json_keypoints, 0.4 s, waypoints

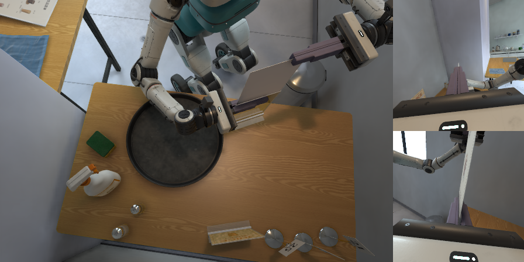R 465 -207 233, 31 95 -8, 95 -31 0, 3. L 473 -182 454, -31 -95 2, -95 31 0, 0. Camera 583 -559 978, -21 16 -97, 61 79 0
{"right": {"points": [428.1, -320.5, 242.1, 454.2, -203.2, 232.9, 476.3, -210.4, 233.0]}, "left": {"points": [510.3, -67.7, 452.3, 463.5, -178.6, 454.3, 482.5, -184.8, 454.4]}}

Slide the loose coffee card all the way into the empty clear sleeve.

{"right": {"points": [428.1, -319.7, 243.0, 455.8, -202.9, 233.6, 474.8, -209.1, 233.6]}, "left": {"points": [511.7, -65.0, 440.5, 464.9, -175.9, 445.4, 483.9, -182.1, 445.4]}}
